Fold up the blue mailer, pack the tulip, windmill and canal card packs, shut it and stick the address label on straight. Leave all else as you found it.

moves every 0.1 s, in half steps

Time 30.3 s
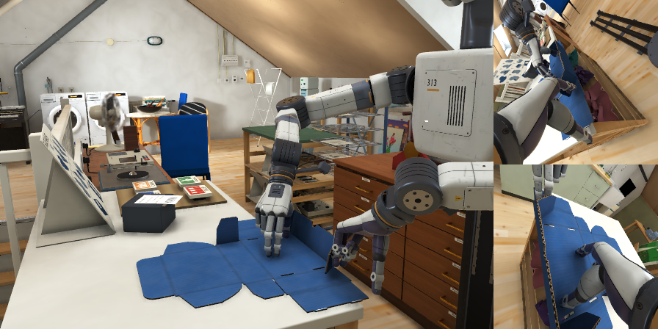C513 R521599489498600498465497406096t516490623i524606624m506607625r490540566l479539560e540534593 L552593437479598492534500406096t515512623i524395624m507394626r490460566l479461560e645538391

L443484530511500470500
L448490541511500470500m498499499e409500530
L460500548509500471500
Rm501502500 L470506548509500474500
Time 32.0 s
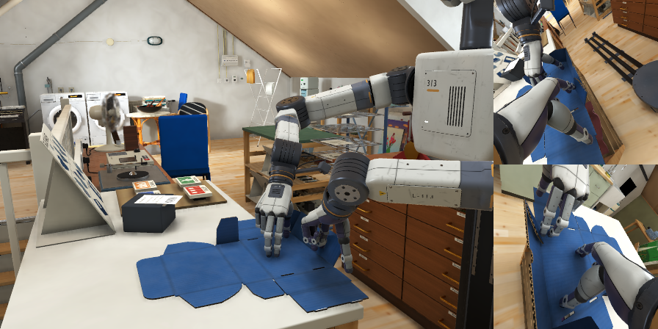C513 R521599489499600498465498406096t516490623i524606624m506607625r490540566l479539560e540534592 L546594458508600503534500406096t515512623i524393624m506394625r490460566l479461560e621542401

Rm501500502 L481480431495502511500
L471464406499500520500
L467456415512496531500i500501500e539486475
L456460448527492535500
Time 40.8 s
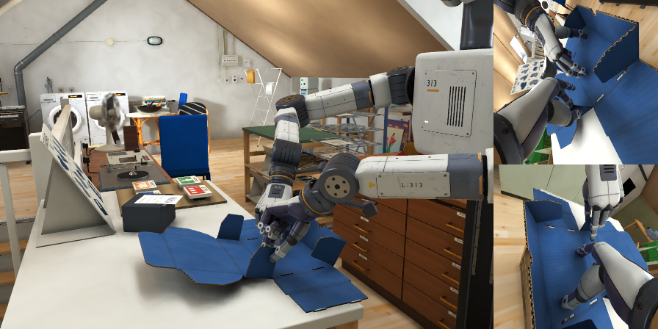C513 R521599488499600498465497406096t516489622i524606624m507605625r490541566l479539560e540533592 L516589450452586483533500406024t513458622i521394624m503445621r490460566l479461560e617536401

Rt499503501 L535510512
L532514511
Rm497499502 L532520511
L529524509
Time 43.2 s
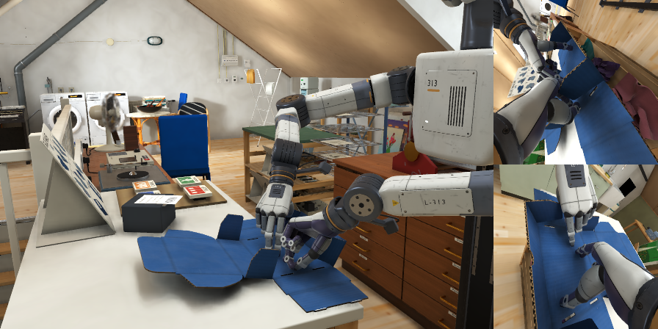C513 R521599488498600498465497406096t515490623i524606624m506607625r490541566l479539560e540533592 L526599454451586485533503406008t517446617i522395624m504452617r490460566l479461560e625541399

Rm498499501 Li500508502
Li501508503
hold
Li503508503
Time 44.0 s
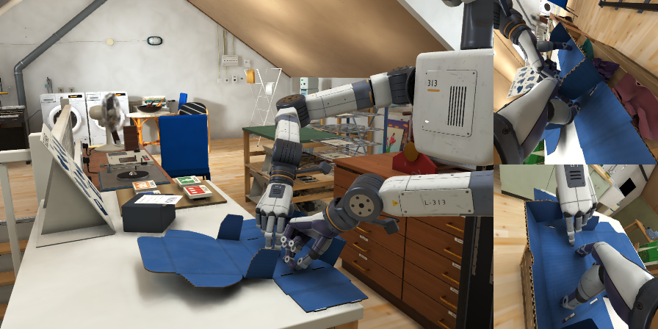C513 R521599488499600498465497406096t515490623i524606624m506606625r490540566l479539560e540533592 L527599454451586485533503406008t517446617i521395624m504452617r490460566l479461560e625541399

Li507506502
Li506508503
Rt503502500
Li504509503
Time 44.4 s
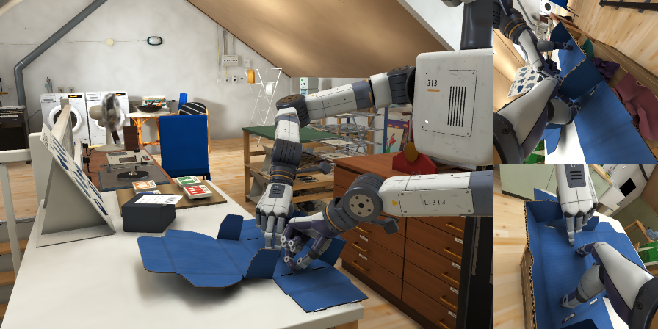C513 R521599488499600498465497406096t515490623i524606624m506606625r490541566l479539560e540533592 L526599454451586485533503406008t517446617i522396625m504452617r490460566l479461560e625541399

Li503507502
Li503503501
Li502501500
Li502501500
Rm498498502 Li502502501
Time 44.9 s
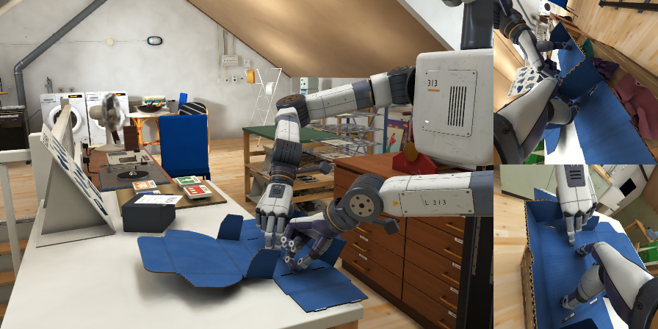C513 R521599488498600498465498406096t515490622i524606624m506607625r490540566l479539560e540533592 L527599454451586485533503406008t517446617i521394624m504452617r490460566l479461560e625541399

Li502508503
hold
L496508498t498540507i503527501m500468508
L497496495t499549508i503517500m500457508e495482496
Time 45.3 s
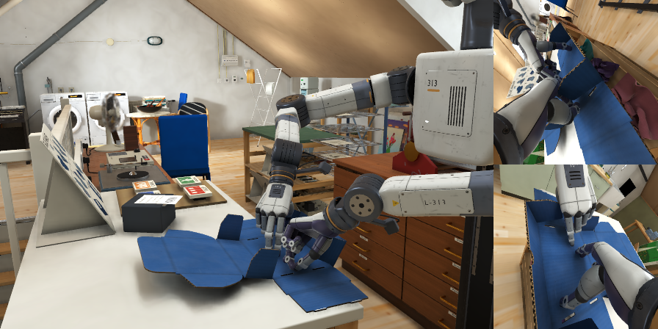C513 R521599488498600498465497406096t515490622i524606624m506607625r490540566l479539560e540533592 L527599455451586485533503406015t517452619i520398625m504447619r490460566l479461560e625541399

L490482490t498556505i504504501m501450507e490478497
L478470486t500535500i504493501m503467501
L466456490t500520497i502489500m502483499
L460456489i500491498
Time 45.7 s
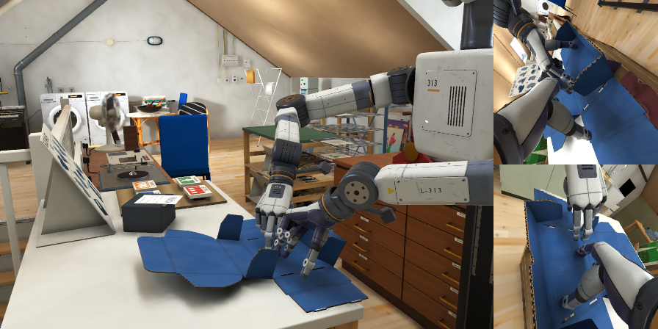C513 R521599488498600497465497406096t516490622i524606624m507606625r490540566l479539560e540533592 L524593453452586484533500406095t515508624i525401626m506395626r490460566l479461560e622537399

L455468488i499493498
L449488482
L446504482
L446512482
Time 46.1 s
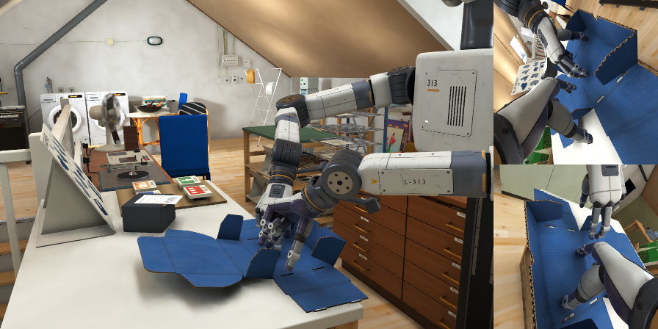C513 R521599488498600498465497406096t516490622i524606624m507606625r490541566l479539560e540533592 L515588450453587484533500406096t516512623i524395624m506394625r490460566l479461560e617536402

L459514487
L477510492
hold
hold
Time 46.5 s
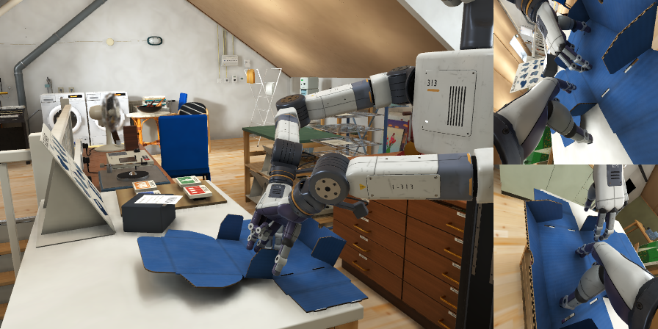C513 R521599488498600497465497406096t516490622i524606624m507606625r490540566l479539560e540533592 L510589449453587484533500406096t516512623i524395624m506394625r490460566l479461560e613537404

Rm497498501
hold
hold
Rt502502500
L493506497
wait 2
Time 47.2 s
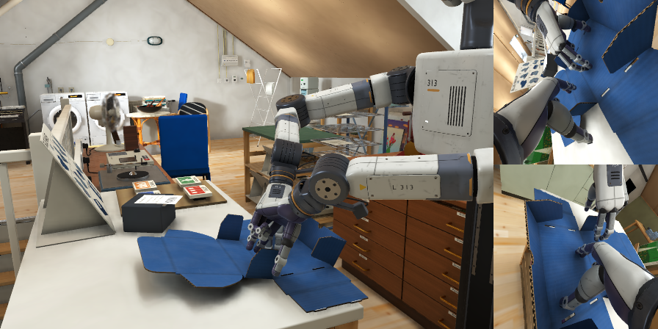C513 R521599488498600498465497406096t515490622i524606624m506607625r490540566l479539560e540533592 L510589448453586484533500406096t516512623i524395624m506394625r490460566l479461560e613537404

hold
hold
Lt503483502i497500500m498511500
Lt504470502m498518501
Lt504461502m498516501
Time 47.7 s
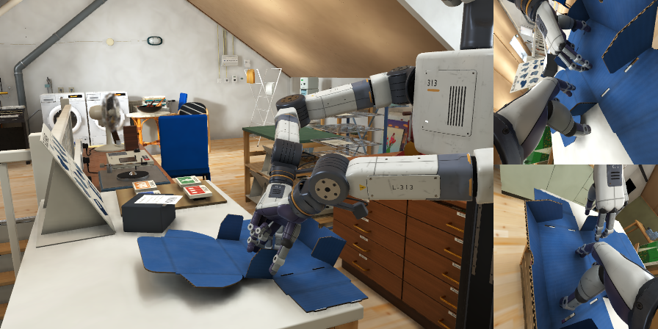C513 R521599488498600498465497406096t515490622i524606624m506607625r490540566l479539560e540533592 L510589448453586484533500406075t518491625i521395624m504407626r490460566l479461560e613537404

Lt503464498m499518499
Lt503469495m500518497
Rt503502501 Lt503473493m500517497
Lt503479494m500516495
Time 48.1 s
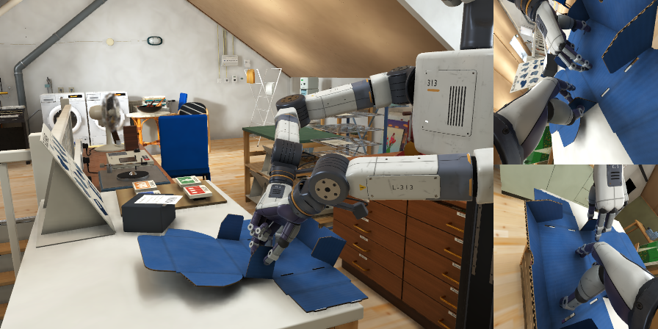C513 R521599488498600498465497406096t515489622i524606624m506606625r490540566l479539560e540533592 L510590448453586484533500406026t522453621i521395624m504428623r490460566l479461560e613537404

Lt502489497m500516494
Lt500492497m501515493
Lt499491495m501515493
L494504499500498500500t498492494m501515492
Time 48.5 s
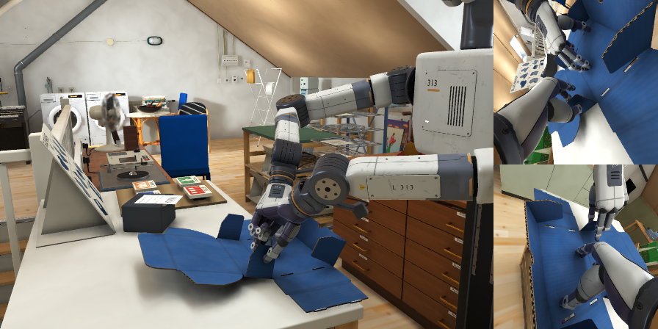C513 R521599488498600498465497406096t515490622i524606624m506606625r490540566l479539560e540533592 L510589448453587484533500406019t522449620i521395624m504435621r490460566l479461560e613537404

Lt496492494
Lt496490493m501514492
Rm498499502 Lt496484490
L497502500t495479487
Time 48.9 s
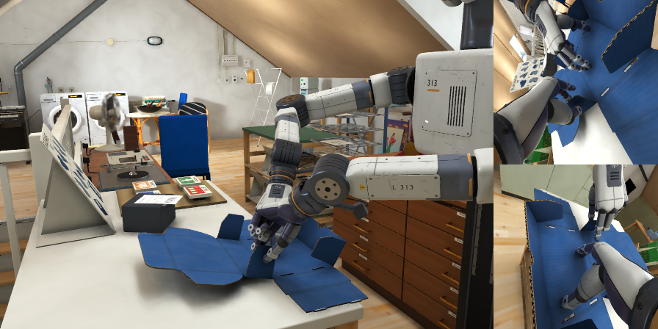C513 R521599488498600498465497406096t516490622i524606624m506606625r490540566l479539560e540533592 L510590448453586483533500406019t521450619i521395624m504437619r490460566l479461560e613537404

L505500504
L515498507
L520500508
L522502507
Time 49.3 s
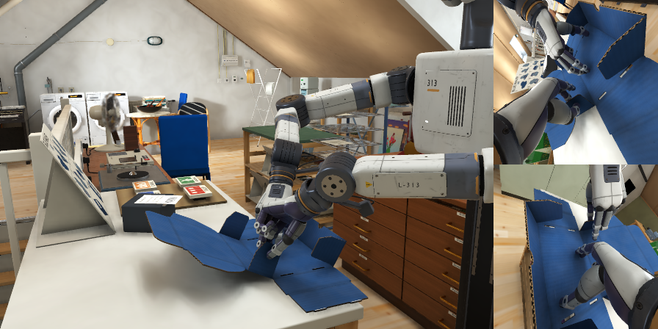C513 R521599488498600497465497406096t516490622i524606624m507606626r490540566l479539560e540533592 L514589450452586483533500406018t516448618i521395624m504436619r490460566l479461560e616537403

L522504507
L523504508e514490488
L523508508
L522510507
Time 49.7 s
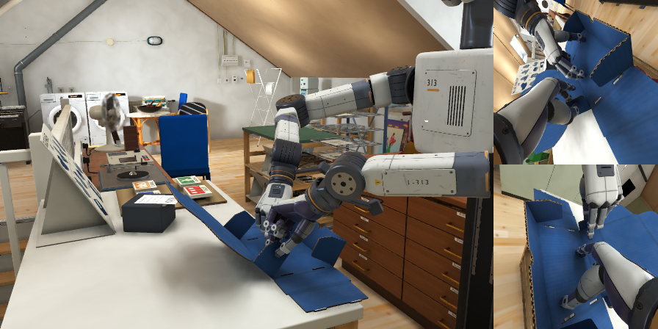C513 R521599488498600497465497406096t516490622i524606624m507606626r490540566l479539560e540532592 L519589451452586483534500406018t514448618i521395624m504436619r490460566l479461560e619535400

Rm497500501 L523514508
L522516507
L520520508
L519522506
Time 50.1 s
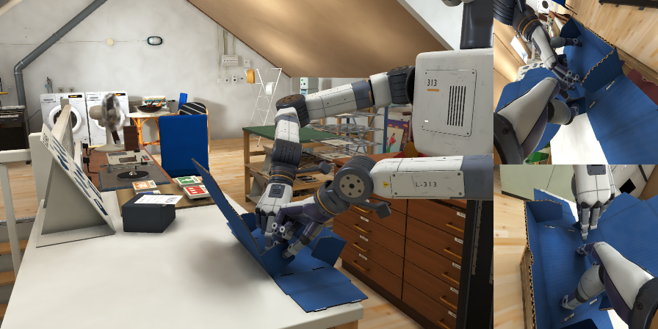C513 R521599488498600497465497406096t516490622i524606624m507606625r490540566l479539560e540532592 L523591453452586483534500406017t513448618i521395624m504436619r490460566l479461560e621536399

L519524506
L515524504t502496500
L508518501t504494500
Lt506491499
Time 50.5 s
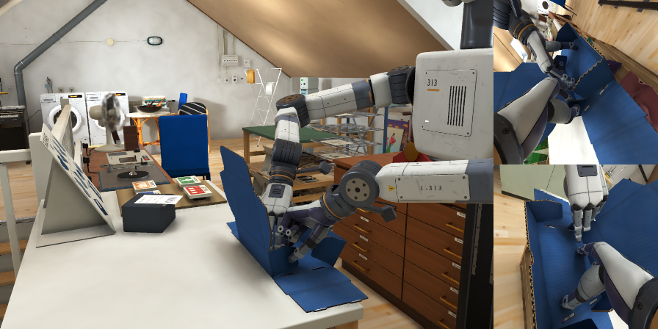C513 R521599488498600498465497406096t516490622i524606624m506606625r490540566l479539560e540532592 L525593454452586483534500406019t514450621i521395624m504438618r490460566l479461560e623537398

Rm497500501 Lt508486495
Lt509481490
Lt508484491
L498512497
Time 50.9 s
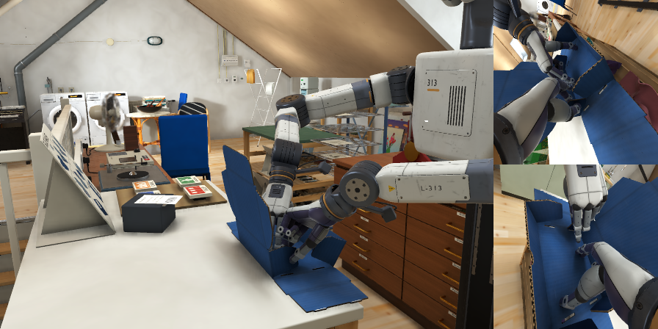C513 R521599488498600498465497406096t516490622i524606624m506606625r490540566l479539560e540532592 L525593454452586483533500406017t517448621i521395624m505437619r490460566l479461560e623537398

L500518497
L503526498
L503532498
L502536496
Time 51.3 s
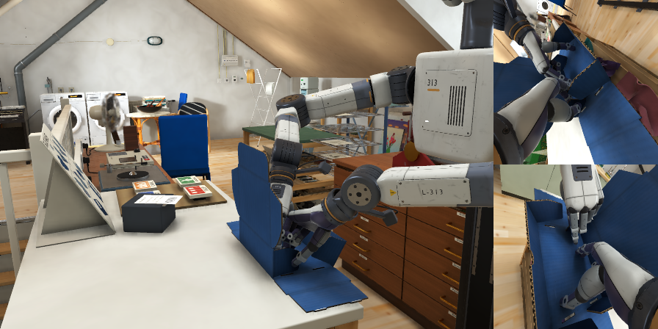C513 R521599488498600498465497406096t516490622i524606624m506607625r490540566l479539560e540532592 L526596454452586483533500406017t519448620i521395624m505437618r490460566l479461560e624538398

L502536496
L504540495
L504540495
hold
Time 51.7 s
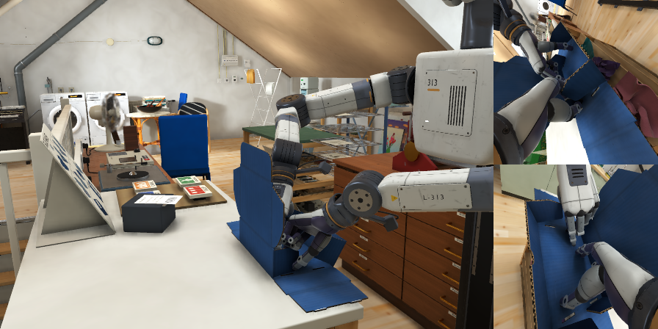C513 R521599488498600498465497406096t515490622i524606624m506607625r490541566l479539560e540532592 L526598455451585484533501406016t520447620i521395624m504437618r490460566l479461560e624540399

Lt500498497
Lt499498496
Rm497499500 Lt499499496
Lt499495495
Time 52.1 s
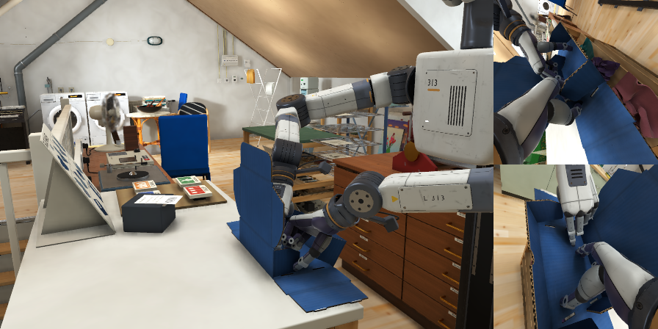C513 R521599488499600498465497406096t515490622i524606624m506607625r490540566l479539560e540532592 L527598455451585484533501406019t518451619i521395624m504439617r490460565l479461559e624540399

Lt500489494m501510496
Rm498498501 Lt501482491
hold
Rm498498502 L500526493t499493499
Lt499490498
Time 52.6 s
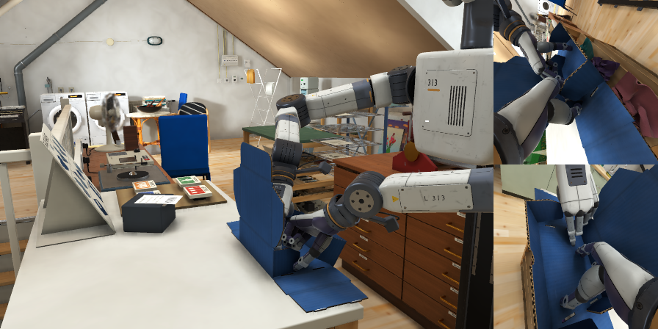C513 R521599488499600498465498406096t515490622i524606624m506607625r490540566l479539560e540532591 L527598455451585484533501406018t517450620i521395624m505439618r490460565l479461559e624540399

Lt500486497
Rm498497502 Lt498507504m500494501r500499500
Lt496517505m500491504
Lt494527504m499489505
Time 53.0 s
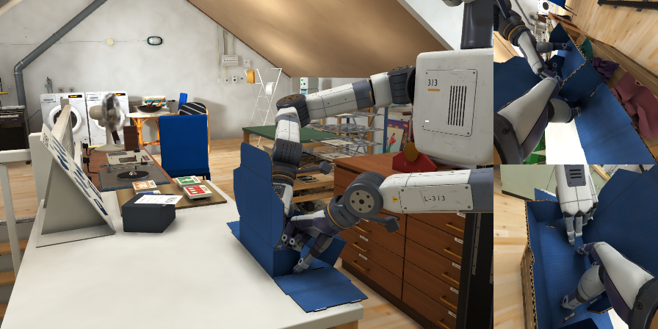C513 R521599488498600498465497406096t515490622i524606624m506607625r490540566l479539560e540532592 L527598455451586484533501406031t514459625i521395624m505432621r490459564l479461559e625540399

Lt496518502m499496503r500501501
Lt499510500m500503499
Lt502495499m500506498
Lt503490499
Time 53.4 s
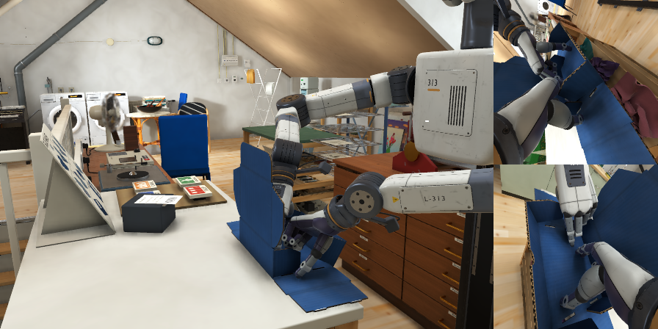C513 R521599488498600498465497406096t515490622i524606624m506607625r490540566l479539560e540532592 L527598455451586484533501406042t513470625i521395624m505433621r491459563l479461559e625540399

Lt503490499
Rm499497501 Lt502493499m500501499
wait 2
Rm499496502 Lt501498499
R496528505 Lt501496499
